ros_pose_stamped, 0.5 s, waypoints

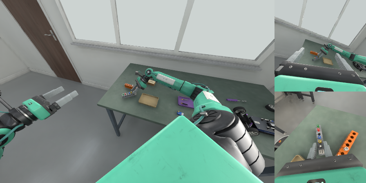R 609 -346 851, 18 69 -70, 97 -26 0, 24. L 522 41 1129, 44 -90 -7, -87 -44 22, 110. Camera 122 -48 1404, 59 -41 -70, -57 -82 0
right_pose: {position: {x: 0.6090, y: -0.3459, z: 0.8509}, orientation: {x: -0.732, y: -0.563, z: -0.305, w: 0.235}}
right_gripper: {position: 0.0243}
left_pose: {position: {x: 0.5219, y: 0.0406, z: 1.1295}, orientation: {x: 0.661, y: -0.315, z: 0.534, w: 0.423}}
left_gripper: {position: 0.1100}

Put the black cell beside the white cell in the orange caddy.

right_pose: {position: {x: 0.6091, y: -0.3458, z: 0.8508}, orientation: {x: -0.732, y: -0.563, z: -0.306, w: 0.233}}
right_gripper: {position: 0.0003}
left_pose: {position: {x: 0.5218, y: 0.0404, z: 1.1297}, orientation: {x: 0.661, y: -0.315, z: 0.534, w: 0.423}}
